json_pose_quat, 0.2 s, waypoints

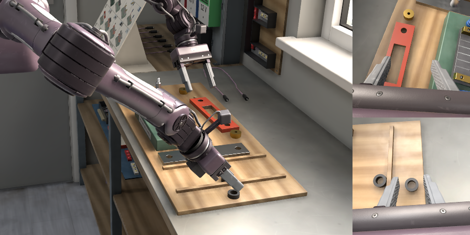R 523 -322 57, 68 3 -73, 5 -100 0, 42. L 603 127 108, 14 -62 -77, -98 -22 0, 70. Base. Camera 60 -1318 698, 28 87 -41, 95 -30 3
{"right": {"position": [0.523, -0.322, 0.057], "rotation": [0.008, -0.931, -0.022, -0.364], "gripper": 0.042}, "left": {"position": [0.603, 0.127, 0.108], "rotation": [0.212, 0.736, -0.587, 0.263], "gripper": 0.070}, "base": [0.000, 0.000, 0.000]}

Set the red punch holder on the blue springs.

{"right": {"rotation": [0.009, -0.931, -0.022, -0.365]}, "left": {"position": [0.633, 0.123, 0.076], "rotation": [0.217, 0.708, -0.624, 0.249]}}
